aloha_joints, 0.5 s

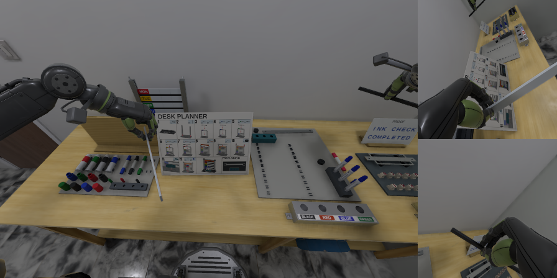R joints 96 72 -82 81 40 -69 61, 575 -611 379, 27 -26 -93, 62 -69 38, 0, tips 15 41 124, 24 54 125, 6 54 125, -10 43 56, -22 42 51. L joints 85 66 -71 112 105 -69 -19, 429 201 313, -1 1 -100, -42 91 1, 0, tips 15 -42 124, 23 -55 125, 6 -54 125, -10 -43 56, -22 -42 51. Torso joints 464. Base. Head 1 47. Camera 104 -8 653, 68 2 -73, 2 -100 -1
[1.480, 1.151, -1.236, 1.961, 1.841, -1.207, -0.336, 0.00, 0.015, -0.042, 0.124, 0.023, -0.055, 0.125, 0.006, -0.054, 0.125, -0.010, -0.043, 0.056, -0.022, -0.042, 0.051, 1.675, 1.252, -1.438, 1.408, 0.701, -1.204, 1.059, 0.00, 0.015, 0.041, 0.124, 0.024, 0.054, 0.125, 0.006, 0.054, 0.125, -0.010, 0.043, 0.056, -0.022, 0.042, 0.051, 0.464, 0.000, 0.000, 0.000, 0.023, 0.816]

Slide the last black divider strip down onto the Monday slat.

[1.490, 1.133, -1.239, 1.973, 1.826, -1.209, -0.302, 0.00, 0.024, -0.089, 0.089, 0.018, -0.027, 0.109, 0.004, -0.028, 0.108, -0.010, -0.043, 0.056, -0.022, -0.042, 0.051, 1.668, 1.261, -1.439, 1.387, 0.711, -1.178, 1.047, 0.00, 0.024, 0.090, 0.088, 0.016, 0.025, 0.109, 0.004, 0.028, 0.106, -0.011, 0.043, 0.056, -0.022, 0.042, 0.050, 0.464, -0.001, 0.070, 0.190, 0.026, 0.815]
